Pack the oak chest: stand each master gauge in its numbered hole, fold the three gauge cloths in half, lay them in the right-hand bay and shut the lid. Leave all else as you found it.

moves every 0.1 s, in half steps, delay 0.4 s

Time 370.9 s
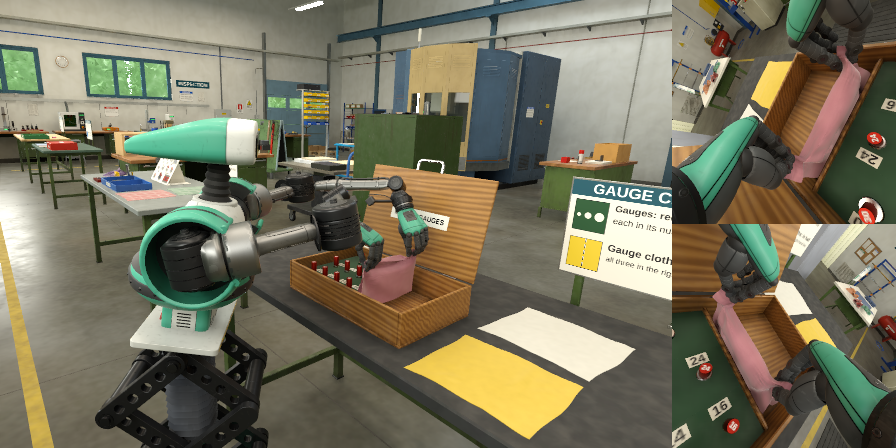C513 R528602541500600500594500465000t516533624i521547625m507545625r487547622l473549609e502551465 L561601569516598513475491596000t514461622i522455624m503454625r487453622l472451610e470556608

R498502501 L498502501
R495508504 L498506501
R492516506 L497514500
R491522507 L497520500
R489526506 L499524498
R494526502 L500522497
R504520492 L505518491
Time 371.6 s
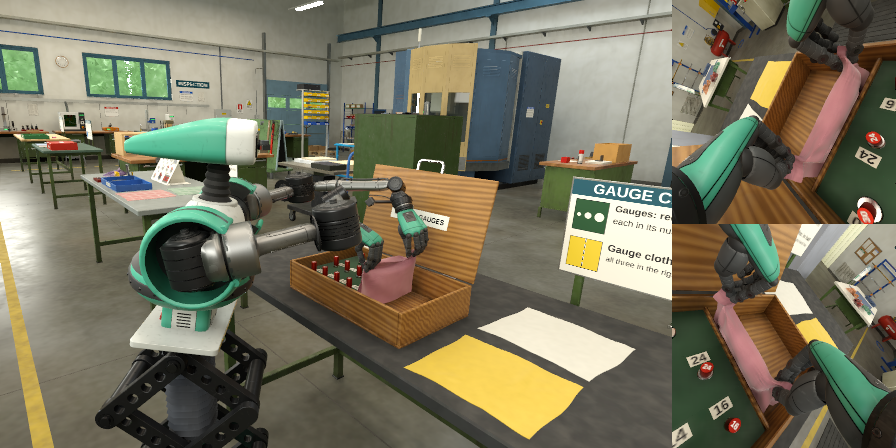C513 R527603542500600500594500465000t516533624i521547625m507545625r487547622l473549609e502552465 L561602569516598513475491596000t514461622i522455624m503454625r487453622l472451610e470557608

R514514482 L512512483
R519510475 L516510478
R519508472 L515508481
R520506474 L514508482
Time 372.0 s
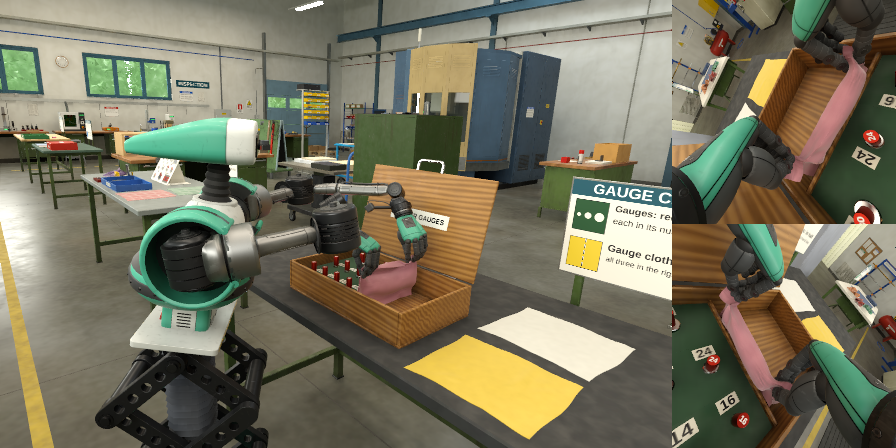C513 R526608543500600500594500466000t516533624i521547625m507545625r487547622l473549609e502554466 L560607569516598513475491596000t514461622i522455624m503454625r487453622l472451610e470558608

R520506474 L514508482
R519508475e508512478 L515510481
R519510475499500498500e507510477 L515510481
R517512476 L515512481499502498500
